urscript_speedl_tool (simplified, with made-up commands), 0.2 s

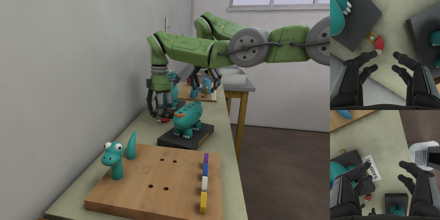R 177 202 899, 8 99 13, 85 0 -53, 64, tips 18 -40 146, 18 40 147, -18 40 147, -18 -40 146. L -20 273 756, 0 100 0, 48 0 -88, 35, tips 18 25 147, 18 -26 147, -18 -25 147, -18 25 147. Base. Camera 299, 0 33 95, 100 -1 0

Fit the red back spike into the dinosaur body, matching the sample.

right: speedl(in_tool([0.000, -0.002, -0.001, 0.00, 0.00, 0.00]), a=5)
right: rq_move(127)
right: set_thumb([0.000, 0.000, 0.000])
right: set_index([0.000, 0.000, 0.000])
right: set_middle([0.000, 0.000, 0.000])
right: set_ring([0.000, 0.000, 0.000])
left: speedl(in_tool([0.012, -0.025, 0.047, 0.00, 0.00, 0.00]), a=5)
left: rq_move(184)
left: set_thumb([0.000, 0.000, 0.000])
left: set_index([0.000, 0.000, 0.000])
left: set_middle([0.000, 0.000, 0.000])
left: set_ring([0.000, 0.000, 0.000])
set_base([0.000, 0.000, 0.00])
